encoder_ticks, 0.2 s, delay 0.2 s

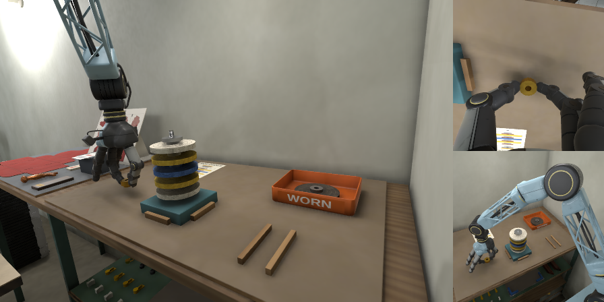R joints -10 35 27 103 -22 46 -45, 633 330 59, 0 0 -100, -4 100 0, 29, tips 0 -28 175, 30 109 169, 0 25 177, -30 109 169. Torso joints 479. Base. Camera 230 -311 278, 81 54 -22, 54 -84 -7
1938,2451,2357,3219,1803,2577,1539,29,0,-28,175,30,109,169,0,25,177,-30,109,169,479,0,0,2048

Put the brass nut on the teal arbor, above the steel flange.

1991,2389,2428,3179,1828,2689,1371,14,0,-6,166,30,98,176,0,-7,163,-30,101,174,479,0,0,2048
